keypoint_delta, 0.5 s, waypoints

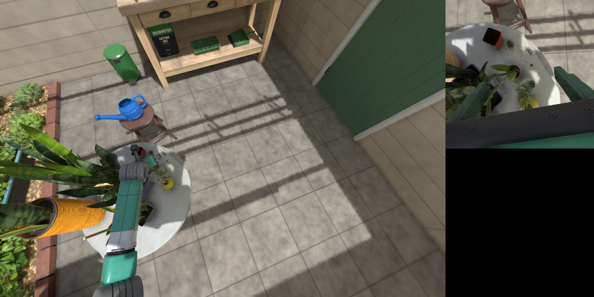R -375 717 210, -26 86 45, 86 0 51, 110. Camera 1529, 0 93 36, 100 0 0

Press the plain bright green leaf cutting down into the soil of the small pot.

R499500504500500500500499500
